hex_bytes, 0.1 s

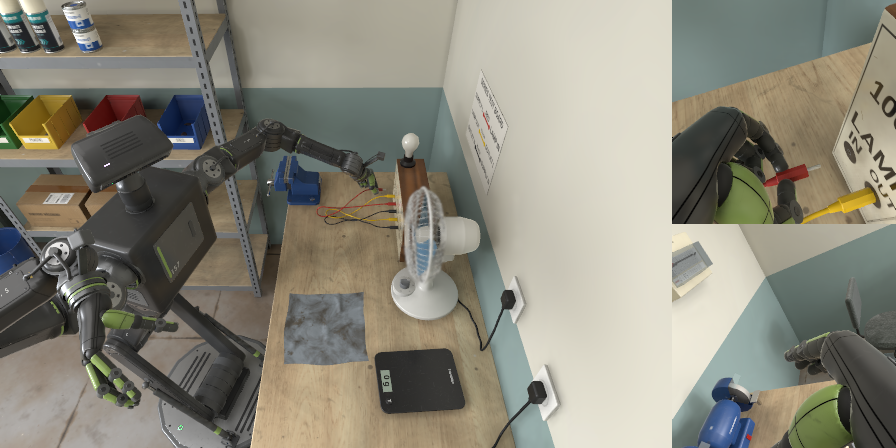R -289 602 314, 87 45 -19, -19 -5 -98, 96, tips 15 -12 123, 21 106 124, 4 106 125, -13 107 122, -28 104 102. L 140 1074 1243, 45 88 -17, -1 -19 -98, 1, tips 18 -34 106, 19 -56 108, 6 -45 63, -10 -43 56, -22 -41 51. Base. Camera 1977, -1 71 71, 100 2 0

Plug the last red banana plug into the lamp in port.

800800800800800800000800800800800800800800800800800800800800800800800800800800800800FFF80082780D7F97D980E8008008008008008007F77E97F9800800800
